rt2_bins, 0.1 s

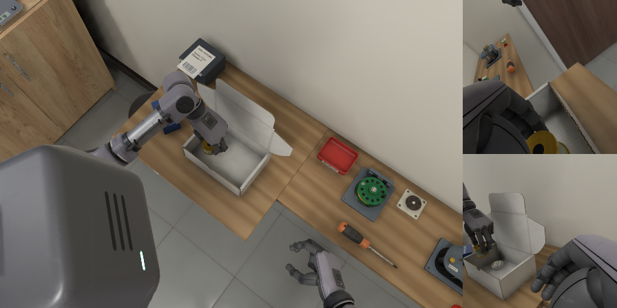R 440 -132 212, -30 61 -74, 81 57 14, 30, tips 15 24 124, 22 69 125, 5 69 125, -11 40 66, -27 38 60. L 468 260 125, 0 -1 -100, -27 96 0, 32, tips 15 -20 124, 22 -68 126, 5 -67 125, -12 -43 55, -28 -40 51. Base. Camera 259 -103 1132, 23 28 -93, 80 -60 1

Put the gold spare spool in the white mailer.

0 128 128 128 128 128 128 177 128 128 128 128 128 128 128 128 128 128 128 128 128 128 128 128 128 122 128 128 128 208 128 128 128 128 128 128 128 128 128 128 128 128 128 128 128 128 128 128
